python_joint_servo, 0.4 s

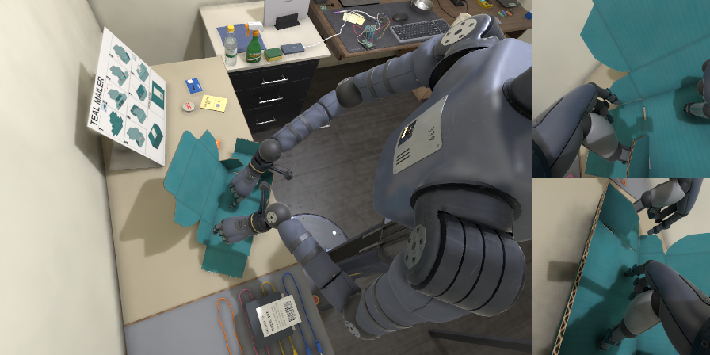R joints 29 17 -74 73 42 -30 -36, 442 29 832, 27 -3 -96, 12 99 0, 75, tips 15 -15 122, 16 108 123, 6 44 75, -10 40 66, -22 39 60. L joints -11 12 -29 100 -37 -66 73, 410 182 872, 12 6 -99, -85 -51 -13, 55, tips 16 1 124, 15 -95 126, 6 -43 75, -10 -40 66, -21 -39 59. Torso joints 922. Base. Camera 313 380 1747, 6 -44 -90, -92 -38 12
right.servo_j([0.506, 0.301, -1.283, 1.281, 0.741, -0.528, -0.626])
right.gripper.move(0.075)
right.move_thumb(0.015, -0.015, 0.122)
right.move_index(0.016, 0.108, 0.123)
right.move_middle(0.006, 0.044, 0.075)
right.move_ring(-0.010, 0.040, 0.066)
right.move_little(-0.022, 0.039, 0.060)
left.servo_j([-0.187, 0.218, -0.510, 1.742, -0.641, -1.145, 1.276])
left.gripper.move(0.055)
left.move_thumb(0.016, 0.001, 0.124)
left.move_index(0.015, -0.095, 0.126)
left.move_middle(0.006, -0.043, 0.075)
left.move_ring(-0.010, -0.040, 0.066)
left.move_little(-0.021, -0.039, 0.059)
torso.move(0.922)
base.move(0.000, 0.000, 0.000)

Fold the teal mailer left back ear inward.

right.servo_j([0.509, 0.290, -1.308, 1.224, 0.795, -0.493, -0.669])
right.gripper.move(0.061)
right.move_thumb(0.022, 0.002, 0.126)
right.move_index(0.020, 0.103, 0.125)
right.move_middle(0.006, 0.044, 0.074)
right.move_ring(-0.010, 0.040, 0.067)
right.move_little(-0.021, 0.039, 0.060)
left.servo_j([-0.194, 0.559, -0.424, 1.828, -0.066, -0.862, 1.117])
left.gripper.move(0.063)
left.move_thumb(0.015, 0.008, 0.124)
left.move_index(0.015, -0.101, 0.126)
left.move_ring(-0.010, -0.041, 0.066)
left.move_little(-0.021, -0.039, 0.060)
torso.move(0.921)
